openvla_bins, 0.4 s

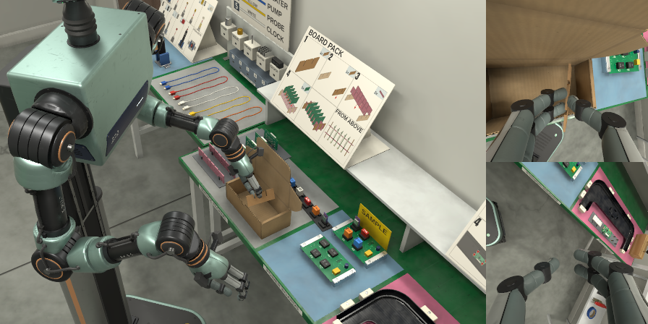R -21 294 1246, 49 64 60, 83 -14 -54, 20, tips 0 -19 145, 12 18 146, -12 18 146. L 45 97 1722, 43 78 47, 37 32 -87, 0, tips 0 8 145, 12 -7 146, -12 -7 146. Base. Camera 1341, 0 -75 -67

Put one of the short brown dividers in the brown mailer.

129 128 128 128 128 128 41 128 128 128 128 128 128 128 128 128 149 165 141 111 109 113 0 128 128 128 128 128 128 128 128 128 128 128 128
